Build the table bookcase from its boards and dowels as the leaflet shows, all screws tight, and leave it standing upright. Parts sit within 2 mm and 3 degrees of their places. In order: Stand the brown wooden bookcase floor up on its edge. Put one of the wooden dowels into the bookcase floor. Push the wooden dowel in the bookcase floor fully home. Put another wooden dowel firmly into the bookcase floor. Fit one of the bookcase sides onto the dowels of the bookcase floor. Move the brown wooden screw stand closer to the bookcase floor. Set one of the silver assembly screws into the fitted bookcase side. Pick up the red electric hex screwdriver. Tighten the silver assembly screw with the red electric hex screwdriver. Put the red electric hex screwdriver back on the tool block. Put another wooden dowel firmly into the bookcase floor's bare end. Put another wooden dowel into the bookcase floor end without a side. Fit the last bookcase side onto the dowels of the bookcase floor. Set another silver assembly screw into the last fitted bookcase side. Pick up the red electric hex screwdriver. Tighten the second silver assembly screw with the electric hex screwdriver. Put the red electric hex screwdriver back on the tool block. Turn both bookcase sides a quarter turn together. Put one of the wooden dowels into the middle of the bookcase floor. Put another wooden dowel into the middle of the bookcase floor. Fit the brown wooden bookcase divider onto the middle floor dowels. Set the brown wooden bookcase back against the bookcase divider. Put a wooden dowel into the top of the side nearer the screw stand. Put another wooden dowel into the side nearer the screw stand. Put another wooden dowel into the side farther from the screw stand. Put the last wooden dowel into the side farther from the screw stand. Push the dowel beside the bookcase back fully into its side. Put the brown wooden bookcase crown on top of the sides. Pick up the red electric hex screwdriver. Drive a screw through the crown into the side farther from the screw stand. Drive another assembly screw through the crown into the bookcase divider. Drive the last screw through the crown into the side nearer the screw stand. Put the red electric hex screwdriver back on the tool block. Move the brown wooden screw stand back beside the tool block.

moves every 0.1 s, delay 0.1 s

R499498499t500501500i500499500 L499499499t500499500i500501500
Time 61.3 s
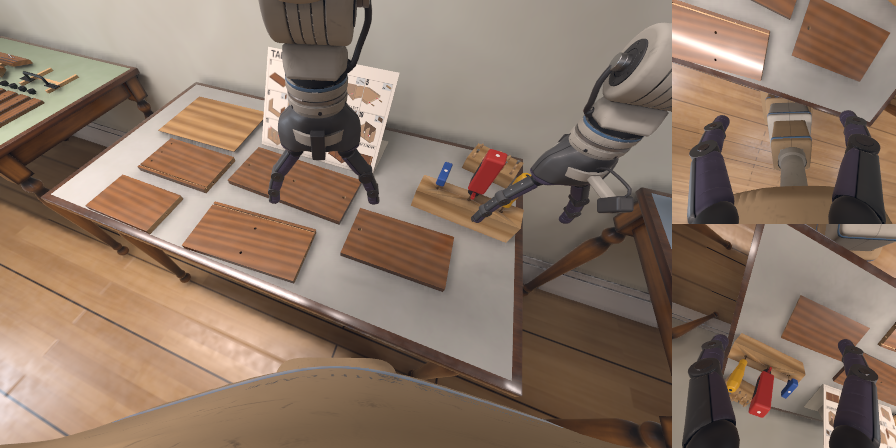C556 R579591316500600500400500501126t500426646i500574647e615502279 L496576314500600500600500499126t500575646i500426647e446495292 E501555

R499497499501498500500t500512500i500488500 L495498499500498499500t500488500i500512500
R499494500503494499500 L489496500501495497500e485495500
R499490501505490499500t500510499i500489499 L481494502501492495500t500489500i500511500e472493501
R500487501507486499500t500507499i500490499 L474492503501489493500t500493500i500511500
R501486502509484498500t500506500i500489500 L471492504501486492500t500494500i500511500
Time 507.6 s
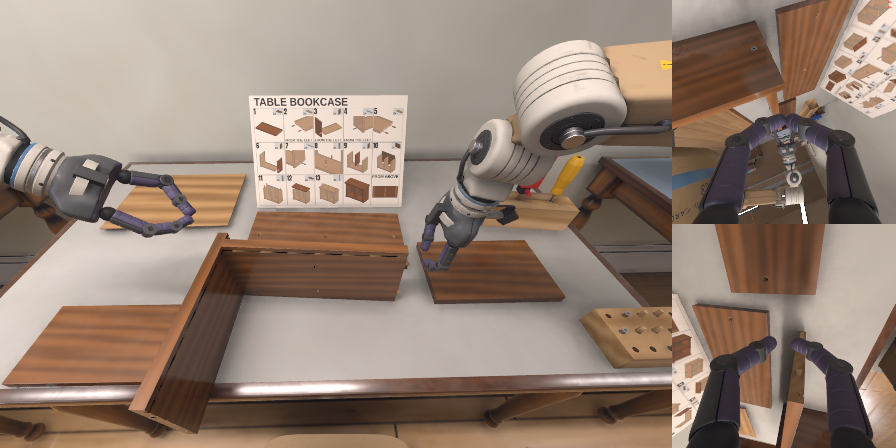C545 R543597329489598518498518402016t500483646i500516646e597513292 L440570328571567522503466594000t500508642i500497644e366535263 E500544

Lt500474481i500537467
Lt500480487i500531476
Lt500486491i500524483
Lt500492495i500516490
Lt500498499i500508496
Lt500503502i500499502
Lt500504502i500497503 B498496500
Li500497502 B492488500
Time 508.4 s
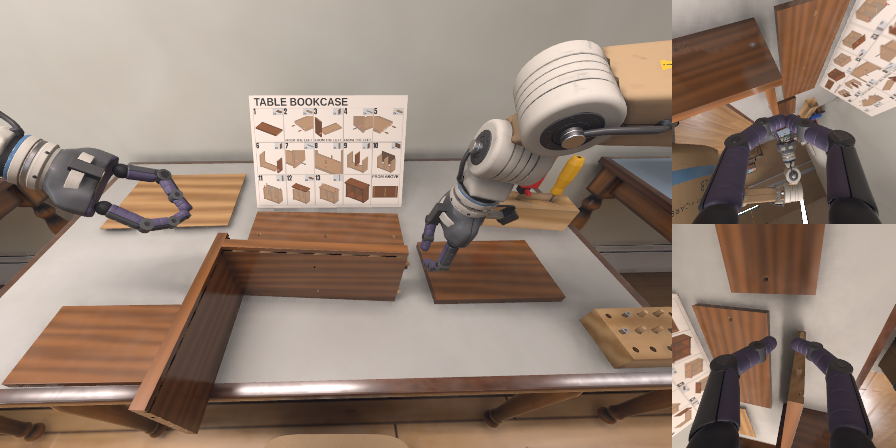C545 R543597329489598518498518402016t500483646i500516646e598513292 L440570328571567522503466594000t500509642i500495645e367534263 E500544

Lt500491496i500514492 B485477500
Lt500475486i500534474 B479467500
L503497497t500467476i500543457 B474459500
Lt500474482i500536468 B470452500
Lt500481488i500530477 B468449500
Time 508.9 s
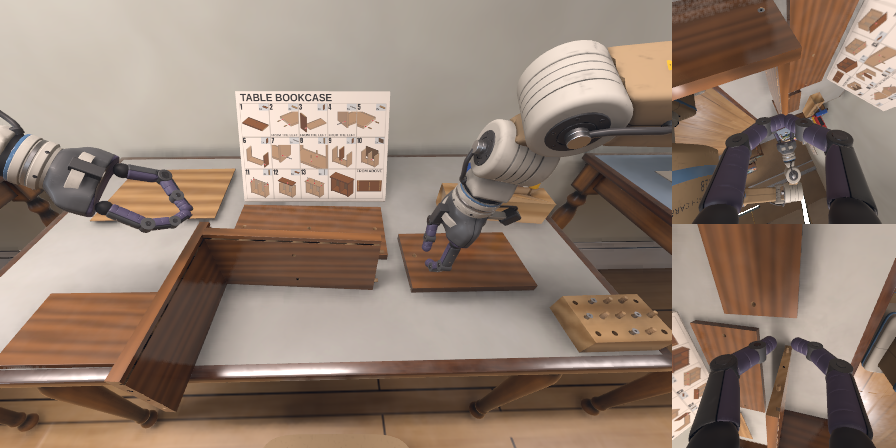C545 R544597329488598518498518402016t500483646i500516646e601513290 L441570327571567522503466594000t500506641i500497644e369534261 E500544

Lt500488492i500523484 B466448500
Lt500494496i500515491 B468451500
Lt500500499i500506497 B471454500
Lt500505502i500497502 B476461499
Lt500504502 B482471499
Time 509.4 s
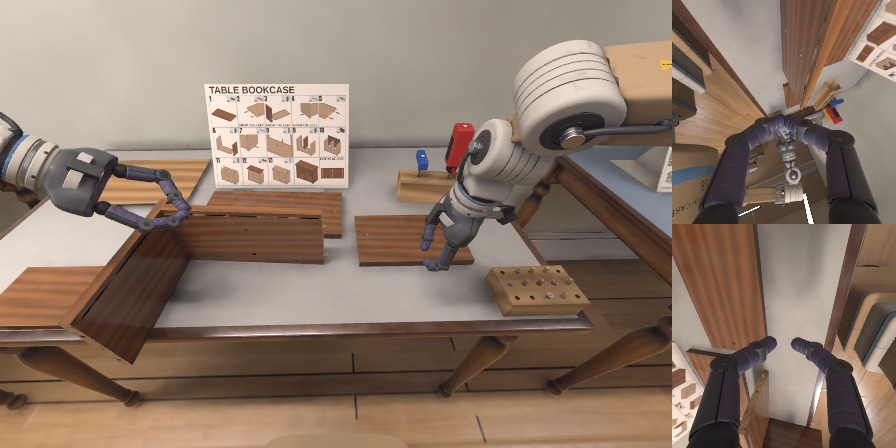C545 R543597330488598518498518402016t500483646i500516646e598513292 L440570328571567522503466594000t500508641i500496644e367534263 E500544

B488481500
Lt500490497i500514493
Lt500474486i500534474
Lt500465474i500544454
Lt500473480i500538465
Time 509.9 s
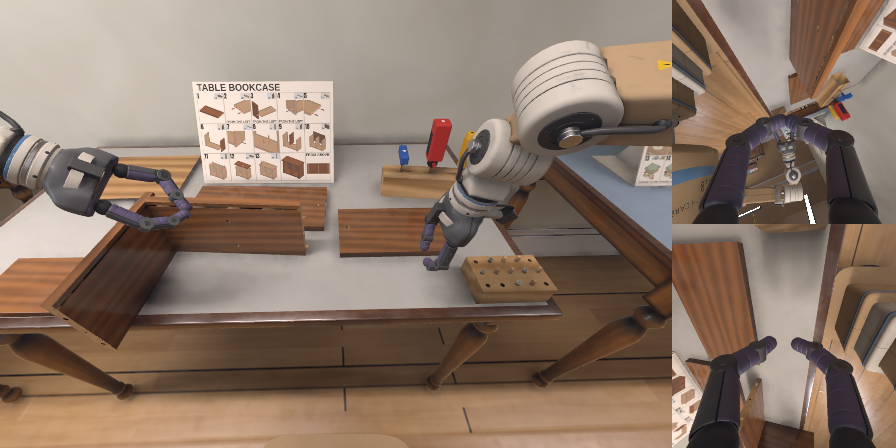C545 R543597330489598518498517402016t500483646i500516646e597513293 L440570328571567522503466594000t500506642i500497644e366534263 E500544

Lt500479486i500532474
Lt500486491i500526482
Lt500492495i500518489
Lt500498498i500510495
Lt500503501i500500501
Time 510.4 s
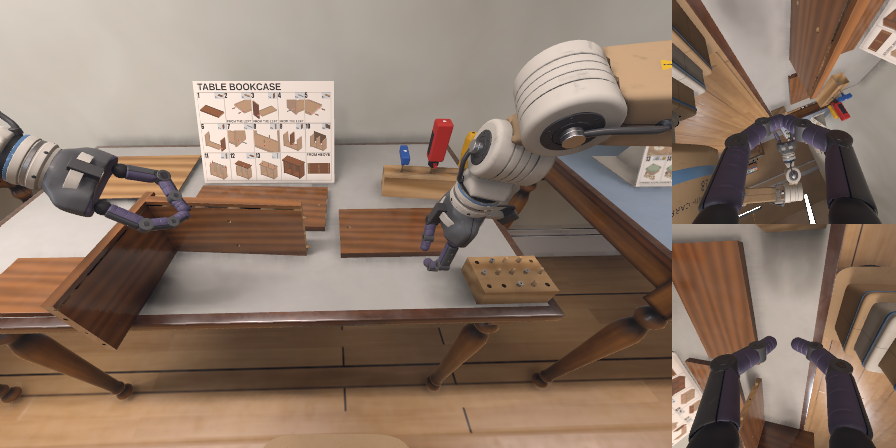C545 R543597330489598518498518402016t500483646i500516646e597513292 L440570328571567522503466594000t500507641i500496644e366534263 E500544

Lt500504502i500497502
Lt500503502
Lt500500501i500501500
Lt500483491i500525484
Lt500469479i500541463
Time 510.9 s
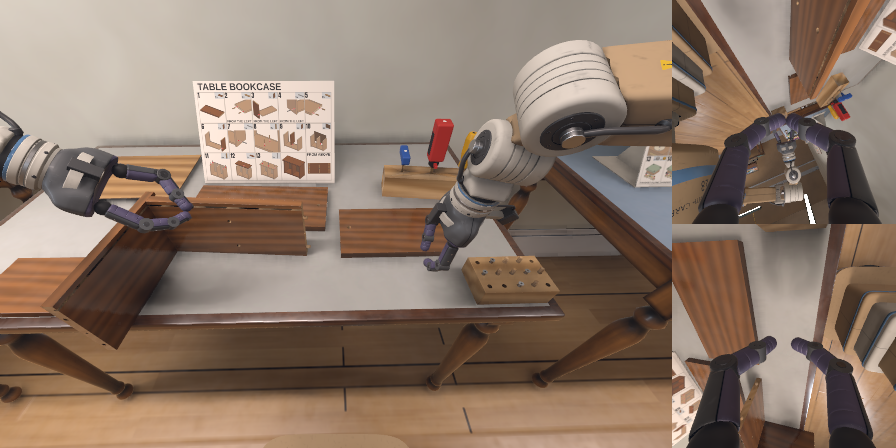C545 R543597329489598518498518402016t500483646i500516646e597513292 L440570328571567522503466594000t500508642i500497644e366534263 E500544

Lt500469477i500541460
Lt500476483i500535470
Lt500482488i500529478
Lt500489493i500521486
Lt500495497i500513493
Lt500501500i500505498
Lt500505502i500497502
hold
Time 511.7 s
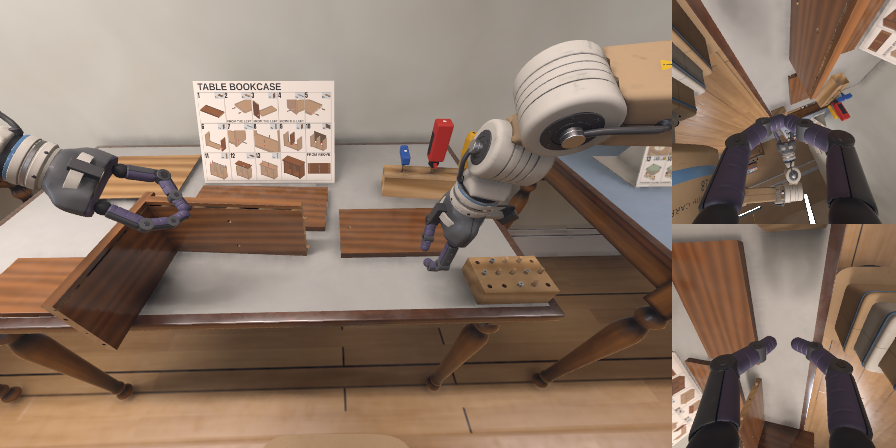C545 R543597329489598518498518402016t500483646i500516646e597513292 L440570328571567522503466594000t500509641i500496644e366534263 E500544

hold
Lt500490496i500514492
Lt500474486i500534474
Lt500466477i500543458
Lt500474482i500536468
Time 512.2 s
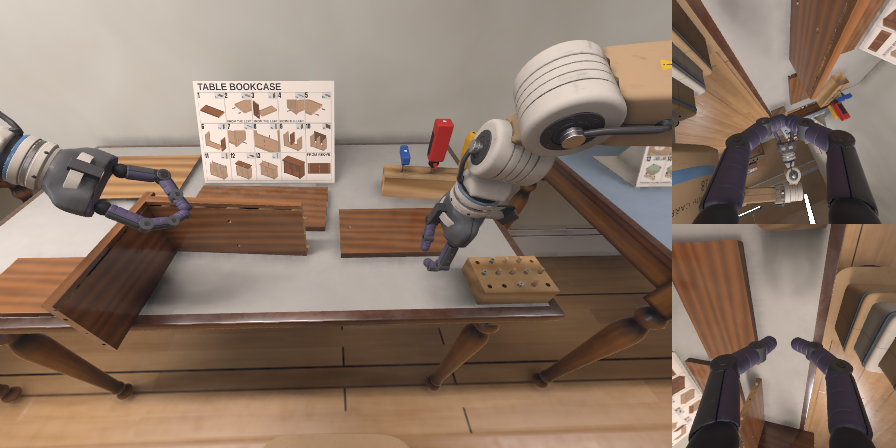C545 R543597329489598518498518402016t500483646i500516646e597513292 L440570328571567522503466594000t500507641i500497644e366534263 E500544

Lt500481487i500530477
Lt500487492i500523485
Lt500494496i500515491
Lt500500499i500506497
Lt500505502i500497502
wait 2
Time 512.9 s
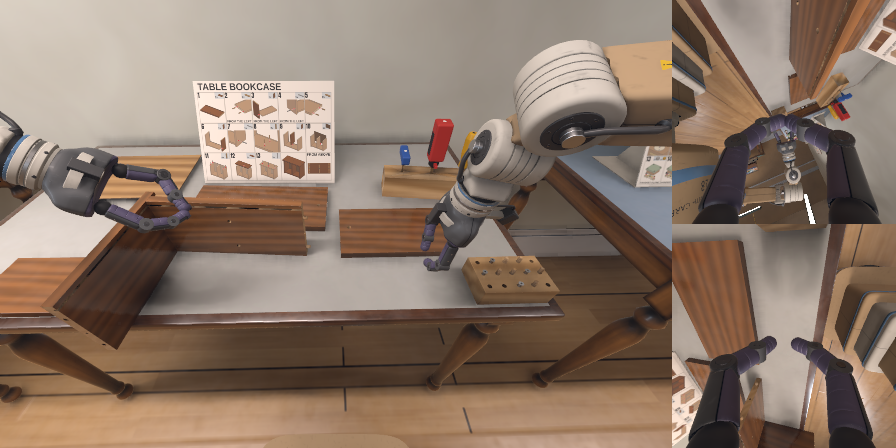C545 R543597329489598518498518402016t500483646i500516646e597513292 L440570328571567522503466594000t500510642i500495645e366534263 E500544

Lt500493498i500510495
Lt500477488i500531478
Lt500467477i500543458
Lt500473481i500538466
Lt500480487i500532475
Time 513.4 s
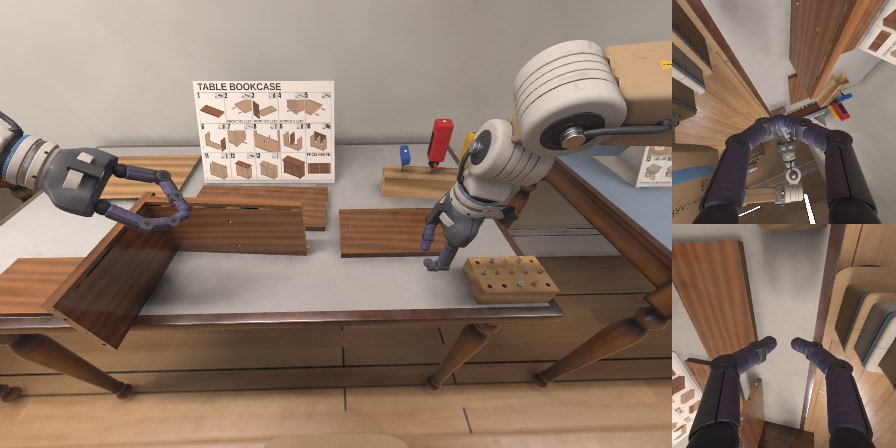C545 R543597329489598518498518402016t500483646i500516646e597513292 L440570328571567522503466594000t500505641i500496644e366534263 E500544

Lt500487491i500525483
Lt500493495i500517490
Lt500499499i500508496
Lt500504502i500499502
Lt500504502i500497502
hold
Lt500491496i500514492
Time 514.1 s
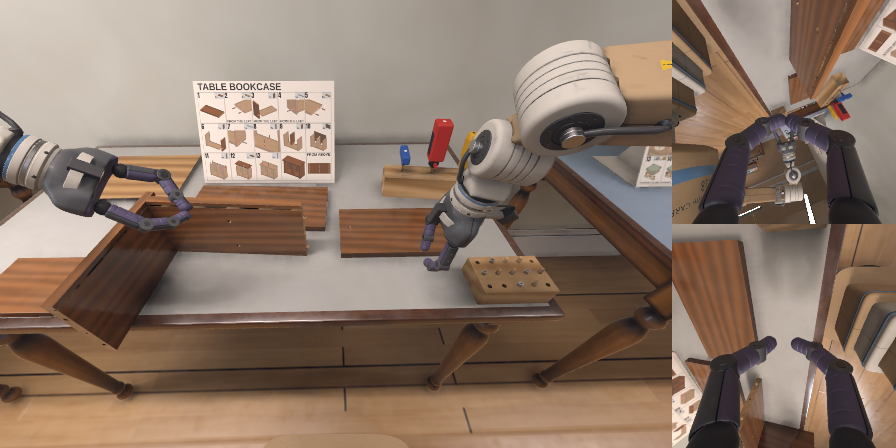C545 R543597329489598518498518402016t500483646i500516646e597513292 L440570328571567522503466594000t500510643i500494646e366534263 E500544

Lt500475486i500534474
Lt500467476i500543457
Lt500474482i500536468
Lt500481487i500530476
Lt500488492i500523484
